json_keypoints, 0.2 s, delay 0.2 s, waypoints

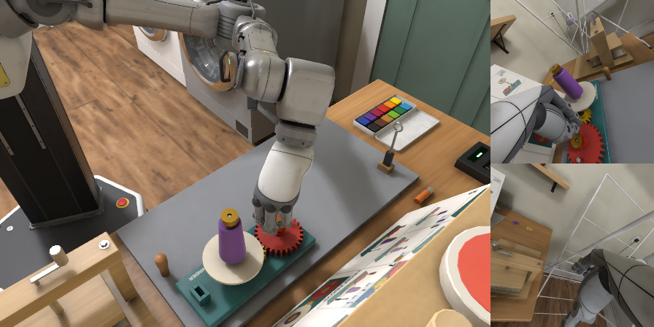R 562 7 290, 0 0 -100, 100 0 0, 104, tips 9 -10 133, 25 112 135, 7 113 135, -11 113 131. L 564 545 90, 0 0 -100, -80 60 0, 0, tips 18 -49 133, 27 -56 136, 6 -54 134, -11 -46 63. Camera 961 406 651, -68 17 -71, 27 96 -3
{"right": {"points": [562.7, 7.1, 410.4, 500.6, 6.9, 290.5, 624.3, 6.9, 290.2], "thumb": [8.8, -10.0, 133.1], "index": [24.9, 112.2, 134.9], "middle": [6.5, 112.7, 135.3], "ring": [-11.4, 113.1, 131.3]}, "left": {"points": [564.2, 545.1, 209.5, 556.0, 551.4, 89.6, 572.0, 539.3, 89.5], "thumb": [18.4, -49.0, 132.8], "index": [27.3, -56.4, 135.9], "middle": [6.2, -54.4, 133.7], "ring": [-10.7, -45.7, 62.5]}}

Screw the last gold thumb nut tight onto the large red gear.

{"right": {"points": [562.4, 7.8, 410.5, 500.4, 7.5, 290.5, 624.1, 7.6, 290.4]}, "left": {"points": [557.9, 558.7, 211.5, 531.2, 569.3, 91.5, 585.1, 549.6, 91.5], "thumb": [14.1, -23.3, 133.7], "index": [26.1, -77.5, 135.9], "middle": [6.1, -76.7, 136.1], "ring": [-10.6, -42.9, 71.7]}}
